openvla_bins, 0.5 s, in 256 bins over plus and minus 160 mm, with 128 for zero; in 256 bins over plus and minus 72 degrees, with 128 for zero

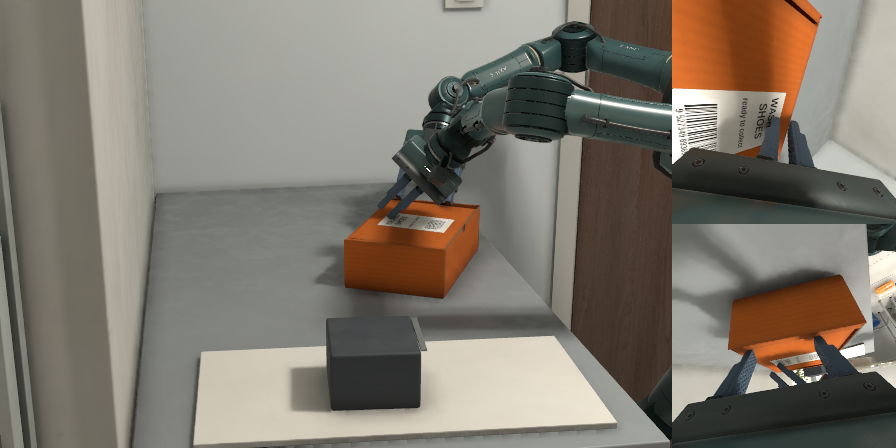R 159 -52 1862, -25 89 -37, 94 12 -33, 80. L 91 -29 1771, -63 64 44, -70 -71 3, 13. Base. Camera 600, -1 -96 -30

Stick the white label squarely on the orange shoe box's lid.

128 128 128 128 128 128 186 168 133 115 127 128 128 30 128 128 128
